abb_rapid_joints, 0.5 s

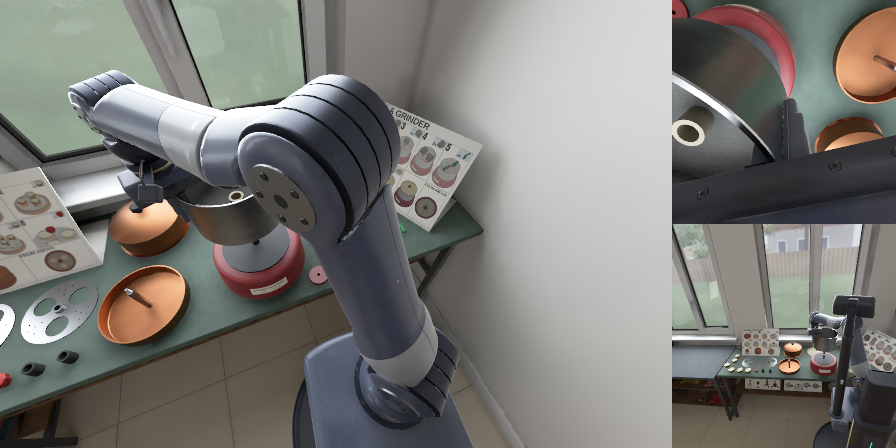R joints -44 30 64 0 86 18, 412 341 310, 0 0 -100, -44 90 0, 3. Torso joints 421. Base. Camera 14 137 719, 59 -15 -79, -24 -97 0
MoveAbsJ [-44.0,29.7,64.3,0.2,85.7,17.9], vmax, fine, tool0;
g_MoveTo 3.0;
Set_torso [421.5];
Set_base [0.0,0.0,0.0];

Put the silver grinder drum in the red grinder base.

MoveAbsJ [-45.2,31.7,67.6,-2.6,81.7,19.5], vmax, fine, tool0;
g_MoveTo 0.0;
